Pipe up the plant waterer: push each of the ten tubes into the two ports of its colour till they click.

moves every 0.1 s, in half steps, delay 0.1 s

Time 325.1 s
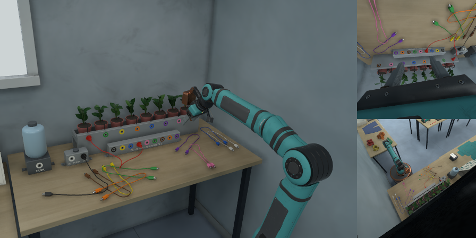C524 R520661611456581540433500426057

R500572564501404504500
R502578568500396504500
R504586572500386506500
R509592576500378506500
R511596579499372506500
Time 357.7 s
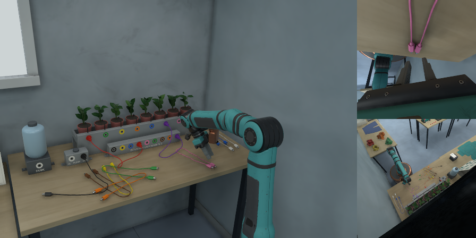C524 R555712615552582477542498591029

R498500492498532501500
hold
hold
hold
R495510494498502501495
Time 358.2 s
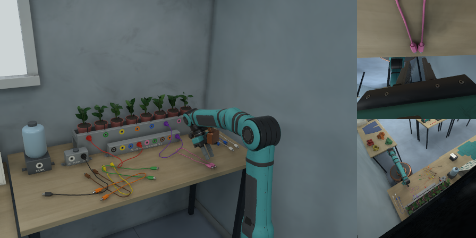C524 R554713614544582464564499577029

R492522491
R491538489498504501500
R495548491
R499544496
R500536497500500500500
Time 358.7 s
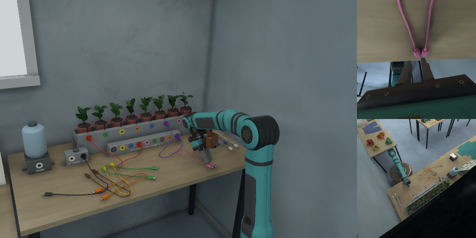C524 R553719613543582462565500576024

hold
R500508500
R507502505
R512500511
R512500511
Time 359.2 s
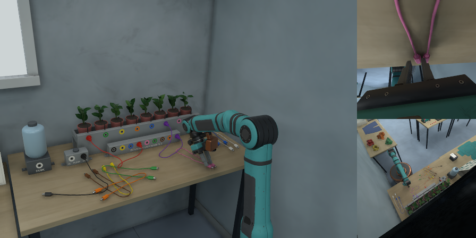C524 R554723613543582462565500576024

R508502506
R501506502
R496512495
R495514494
R495516494
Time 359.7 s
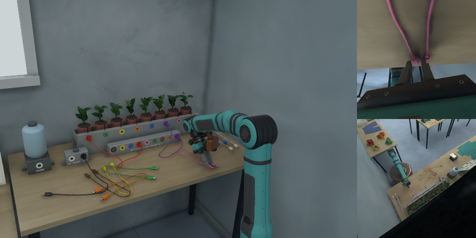C524 R554724614544582462565500576024

hold
hold
hold
hold
R500498497
hold
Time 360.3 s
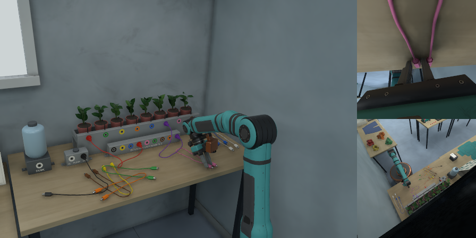C524 R554725614543582462565500576024

R500498497500500500476
hold
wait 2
R502490499
R502474499502500499500
R493446504502490499500
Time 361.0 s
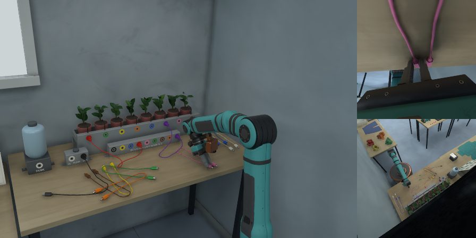C524 R554725614543582462565501576016

R477414510502474499500
R451406523500444500500
R423420535500414500500
R402446547500390500500
R388468553502378499500
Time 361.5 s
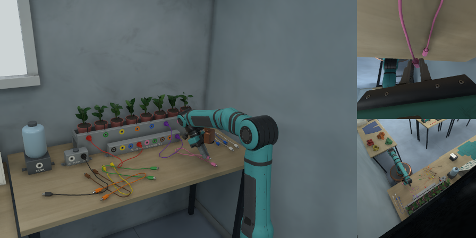C524 R548712617551582474546500589016

R382478556502372499500
R377482557502370500500
R373484557500370500500
R368484557500370502500
R367486555501370503500
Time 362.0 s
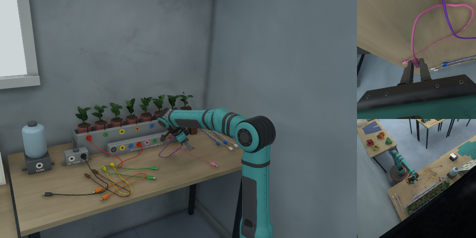C524 R528707627556582516472501596016

R364484553501368503500
R363484550503368503500
R361484547501368502500
R364486543502374504500
R374490539501382504500
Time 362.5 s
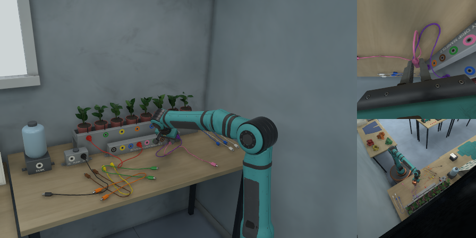C524 R499705639519582554405502531016

R386498534501392504500
R401528532502408504500
R416564530501424504500
R440580524501450502500
R467572516501472503500
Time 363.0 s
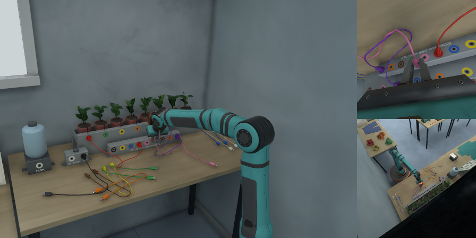C524 R476707645479582553408501461016

R489546508
hold
hold
R501502498
hold
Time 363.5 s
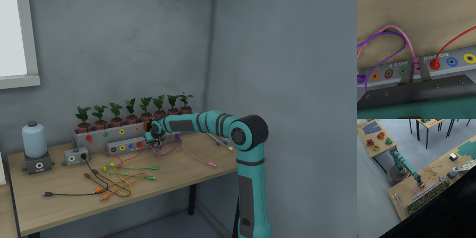C524 R472717648471582550413501450016

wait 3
R503498499
hold
hold
R498496508
R494496515
R491496520
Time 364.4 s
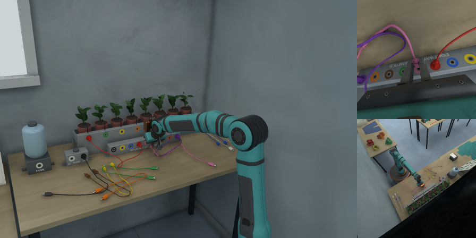C524 R472717648471582550413500450016

R491498520
R487496523502500501500
R485496526503500502500
R485496530505500503500
R485496530507500504500
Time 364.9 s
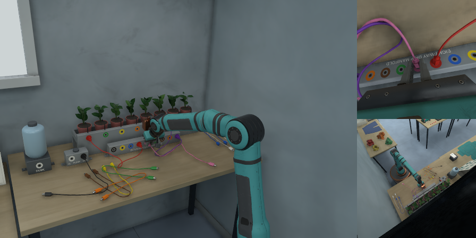C524 R469717652471582550413500450016

R487496527
hold
R497496510503500502500
R500498500502500501500
R501498498
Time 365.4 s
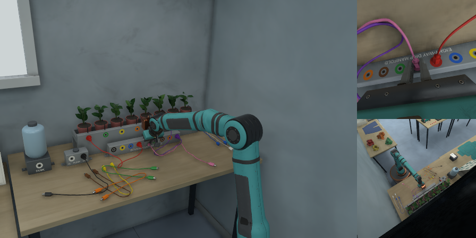C524 R469717653472582550413500450016

hold
R503498499
hold
hold
R501496498500500500500
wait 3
R501496498500500500513
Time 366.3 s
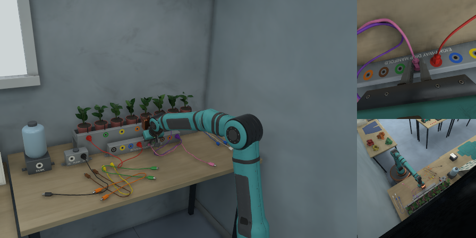C524 R469717653471582550413500450016

hold
hold
hold
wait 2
R503494495
R508482491
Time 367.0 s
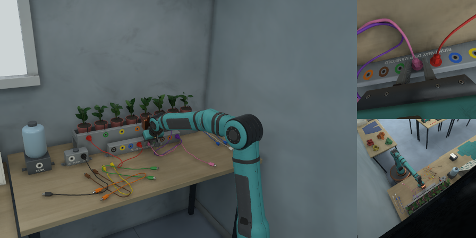C524 R469717653471582550413500450029

R518462481500504500500
R537436464502516501500
R561422454502534501500
R587430450500558500500
R606448457500578500500
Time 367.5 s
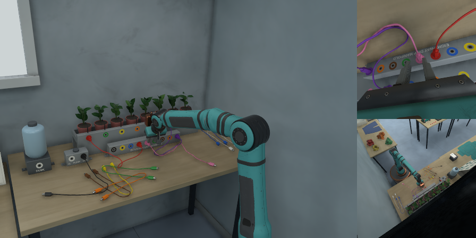C524 R475708648476582553409500459029

R623470461500598500500
R636482461500612500500
R644488458500620500500
R646490457500624498500
R646492454500624498500
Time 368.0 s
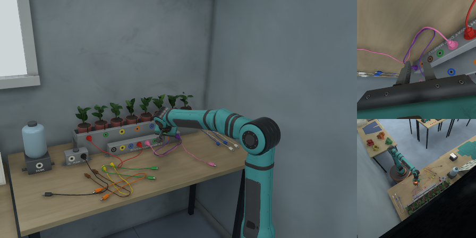C524 R499703640513582555403499525029

R646492451499626498500
R645492447499626498500
R641492446498626497500
R638492444497626497500
R635492443498624496500
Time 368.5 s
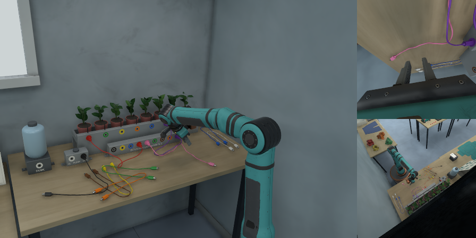C524 R527701630550583527454499589029

R627492444499620497500
R617492446498612498500
R593494457498592498500
R567494467496568498500
R541496480498542498500
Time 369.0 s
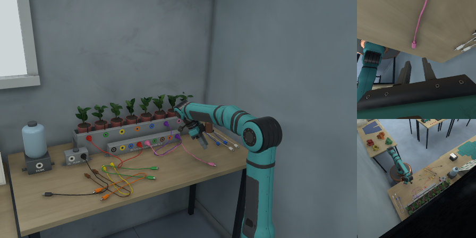C524 R550700621555582486527499596029

R520498489
hold
hold
hold
R503508497498502501500
R505522496497504499500
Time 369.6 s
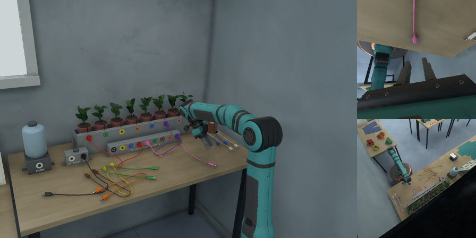C524 R554700619553582477540500592029

R511548495496510495500
R517570495496514491500
R522586494495516489500
R522590496495516489500
R518584495496512493500
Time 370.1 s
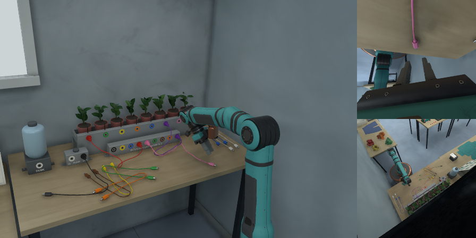C524 R556710619554579472546500589029

R512574496497508495500
R505556497
R502538496
R501520497
hold
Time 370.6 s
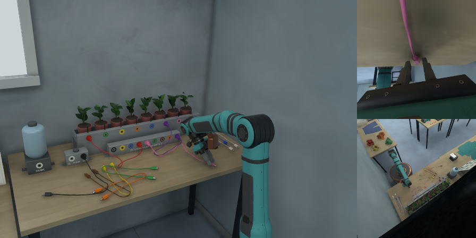C524 R558724618555577467551500586029

hold
hold
hold
R499498498500500500471
hold
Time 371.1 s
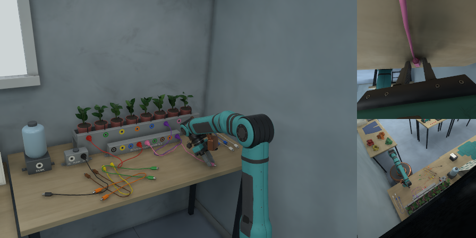C524 R558725618555577467551500586027

hold
hold
R502490499
R502476499
R499448505502492499500
R492414518502478499500
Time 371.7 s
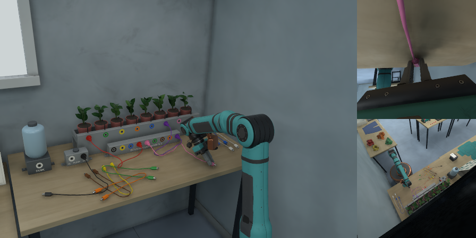C524 R558724618555577467551500586016

R486402543502452499500
R475412571500422500500
R466434593500398500500
R458454607502384499500
R454466612502380500500
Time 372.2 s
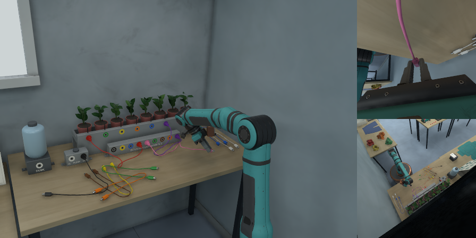C524 R554708630564577492511501599016

R449470614502378500500
R446472614502376500500
R443472610502376501500
R439474608504376502500
R438474606503376502500
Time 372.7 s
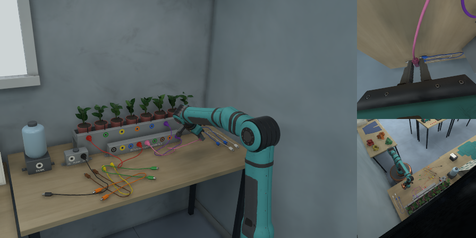C524 R544703652549577541435501576016

R440474598504382501500
R442474589504390502500
R447478579503400501500
R451480572502410501500
R454482568502418502500
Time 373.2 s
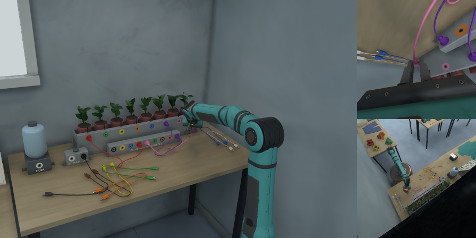C524 R532699670507577563400501510016

R456484564502422502500
R453490571502426502500
R444502588502432502500
R443512590501446502500
R453518578501466503500
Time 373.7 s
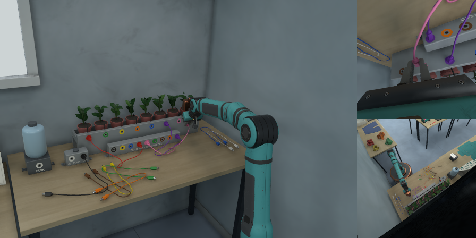C524 R523697685475577558408501460016

R470514550
R485506524
hold
hold
hold
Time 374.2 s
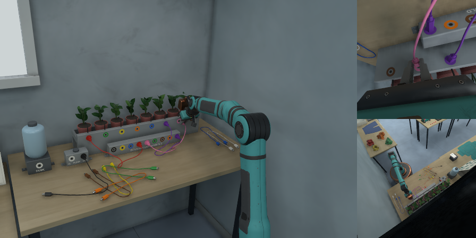C524 R517700694468577556413500450016

R495500504
R491500508
R488500514
R487498515
R486498520502500501500
R483498525503500502500
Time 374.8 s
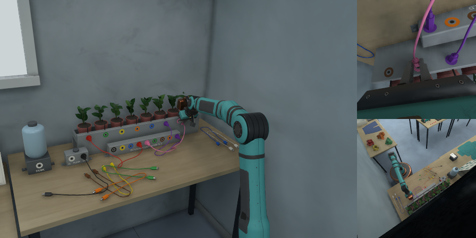C524 R516701696468577556413500450016

R482500527507500504500
R481500529
R483500525509500505500
R485500522507500504500
R495498509503500502500
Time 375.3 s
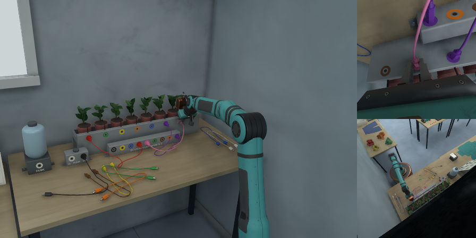C524 R514700699468576556413500450016

R500498500500500500500
R501498498
R501498498500500500500
hold
hold
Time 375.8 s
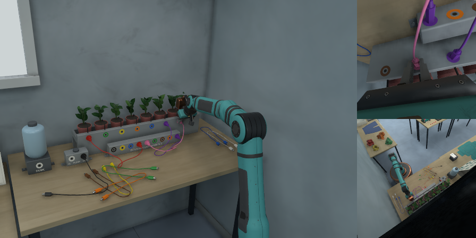C524 R514700699468576556413500450016

hold
R499496497
hold
hold
hold
R502496497500500500513
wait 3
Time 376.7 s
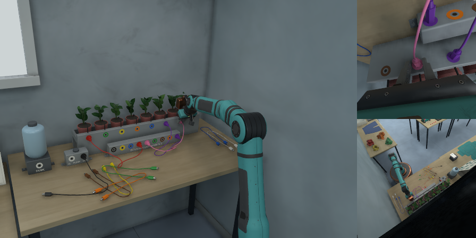C524 R514700699468577556413500450029

R499496497
R502488492
R509476484501502498500
R530458469499518497500
R554444455497540498500
R569450454495564497500
R573470464492580498500
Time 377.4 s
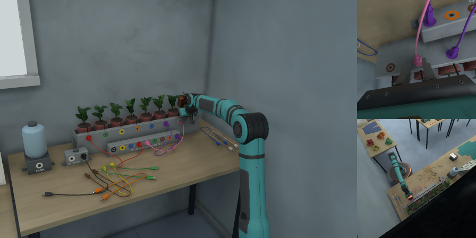C524 R517697696471577557411500454029

R571492477493588497500
R570508485490598499500
R576512486490608499500
R580516484488616502500
R582518482488624504500
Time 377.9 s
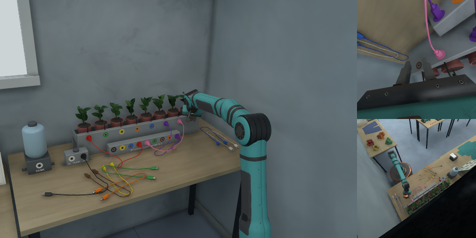C524 R532693690508581558401499514029

R583518478489628505500
R580520477489630505500
R578518474490630507500
R576520475492628509500
R572520473495628511500
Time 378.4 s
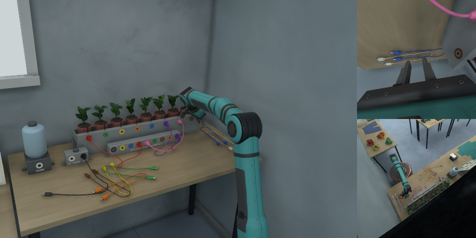C524 R548697687542586529445499584029

R570520473497628512500
R566520474499630514500
R564520476501630514500
R560520479504630514500
R559522480503628511500
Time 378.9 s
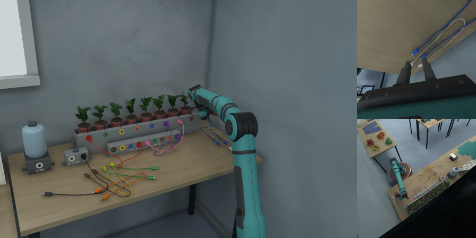C524 R562702682541590489529499596029

R556528483505622511500
R552542486506614508500
R539548490506586505500
R523550494503552502500
R509536496
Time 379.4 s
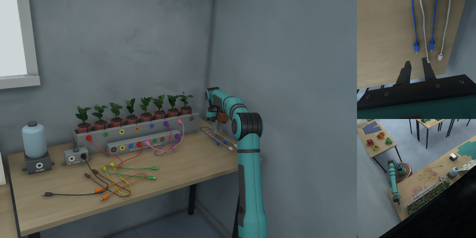C524 R573709679516594469589500545029

R502520496502508501500
hold
hold
R501498498500500500500
hold
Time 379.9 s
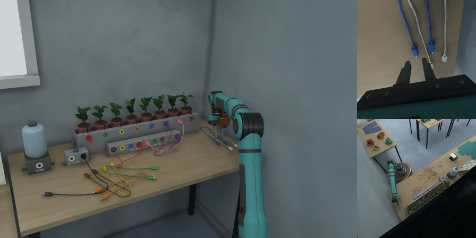C524 R574713679512594468593500535029

R499502497
R499512497
R499528497500498500500
R498550499
R498560499
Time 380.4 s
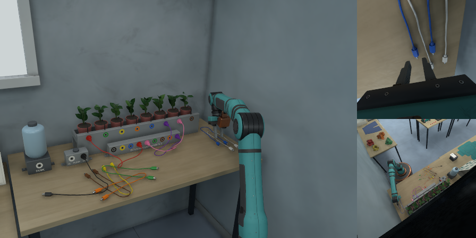C524 R574715679512594468593500536029

R498556499
R501540498
R501522498
hold
hold
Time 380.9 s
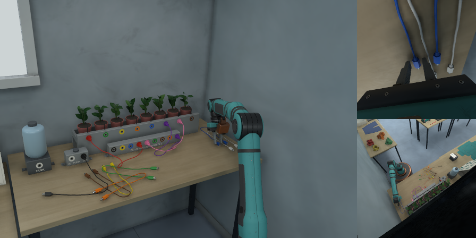C524 R574725679513594468593500536029

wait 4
R499496497
hold
hold
R499496497500500500471
hold
hold
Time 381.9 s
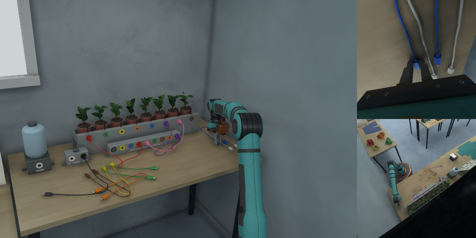C524 R574726680513594468593500536017

hold
R499492497
R497478501
R492452503500496500500
R483416506500490500500
R462394498500472500500
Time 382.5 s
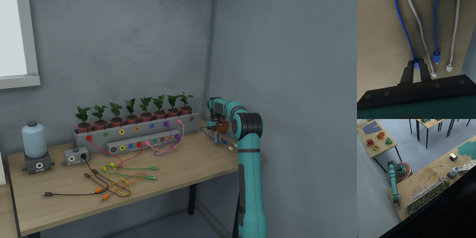C524 R573722680513594468593500537016

R427394479500442500500
R394414457500412500500
R369438440500390500500
R357458432500380500500
R353468427501376501500
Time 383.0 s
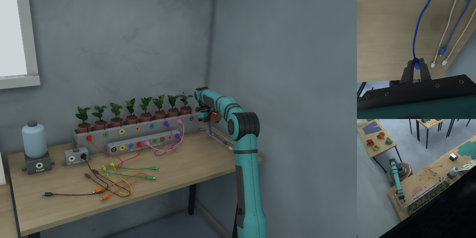C524 R559706676524594475571500570016

R349472427501374502500
R346472426501372502500
R345476426500372500500
R344482428500372500500
R341490426500374500500
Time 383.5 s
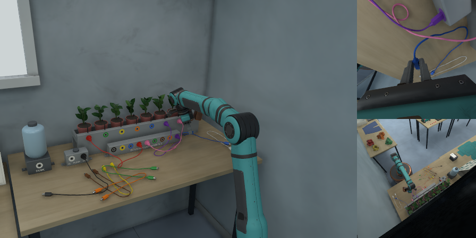C524 R526700661534594505484500599016

R339498427501374502500
R336506425501372503500
R337510424501372503500
R336514423500372503500
R334514420500372503500
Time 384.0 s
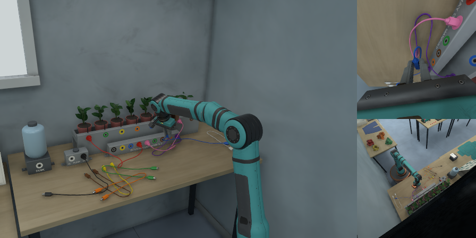C524 R494701647519594530414501551016

R335518420499374503500
R332522423499374502500
R341534436498384502500
R362558467498406502500
R394574497500436502500
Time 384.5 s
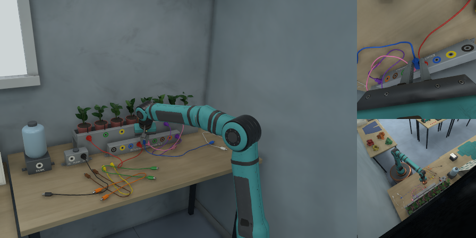C524 R462706632491594533405502470016

R433574519499464504500
R464556524
hold
hold
hold
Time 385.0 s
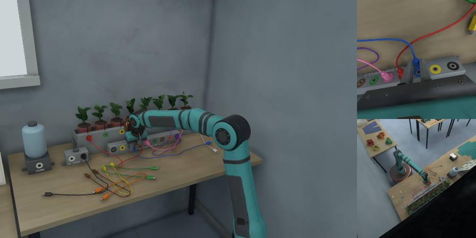C524 R450717634483594530414500450016

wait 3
R502498501
hold
hold
R503498499
hold
hold
R499496506
R495494516
R492494521
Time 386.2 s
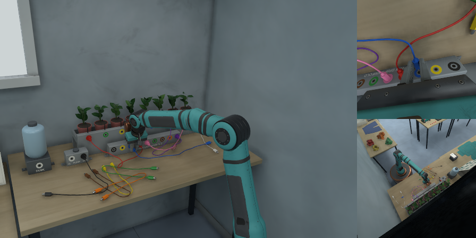C524 R450718635483594530413500450016

R490496522
R489496523502500501500
R488498525503500502500
R486498529505500503500
R486496529509500505500
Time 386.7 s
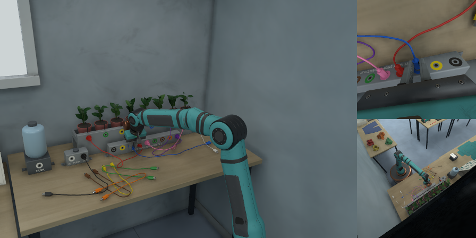C524 R448717639483594530414500450016

R488496525
hold
R498496508503500502500
R501496498500500500500
R502496497
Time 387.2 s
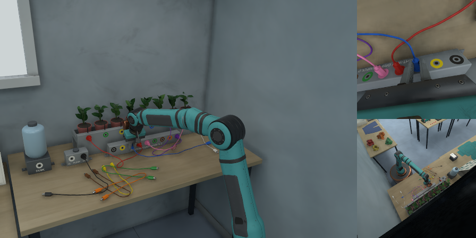C524 R447717641483594530414500450016

hold
hold
hold
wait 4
R502496497500500500513
hold
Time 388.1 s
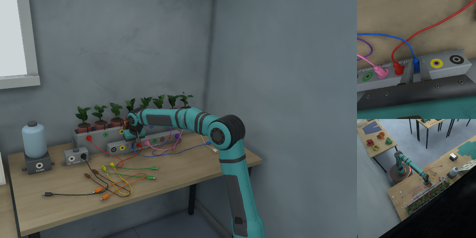C524 R447717641483594530414500450016

hold
hold
R503492499
R505480496
R515460490499504502500
